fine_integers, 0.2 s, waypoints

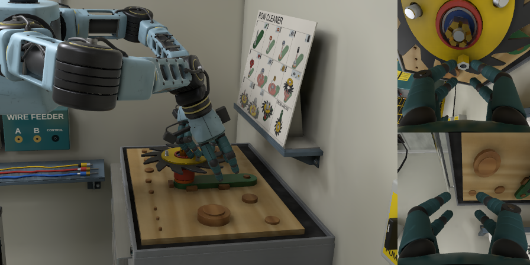R 474 -239 179, 42 0 -91, 0 100 0, 42, tips 19 -29 131, 19 29 131, -19 28 131, -19 -29 131. L 470 -18 133, 16 -34 -93, 91 41 1, 22, tips 19 19 131, 19 -19 131, -19 -19 131, -19 19 131. Base. Camera 217 -1198 563, 19 93 -30, 98 -19 4
47418,-23867,17857,32,27037,51,4183,1902,-2914,13083,1857,2889,13080,-1857,2848,13080,-1857,-2856,13093,47004,-1778,13339,15250,23500,-2893,2223,1866,1915,13133,1857,-1927,13105,-1857,-1904,13097,-1857,1911,13102,0,0,0

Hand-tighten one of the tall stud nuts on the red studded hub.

47487,-23929,17836,33,27037,47,4127,1905,-2839,13068,1857,2875,13037,-1857,2881,13085,-1857,-2889,13098,47708,-1306,13339,7593,26567,-1490,2178,1866,1917,13131,1857,-1911,13104,-1857,-1917,13146,-1857,1862,13043,72,0,-7
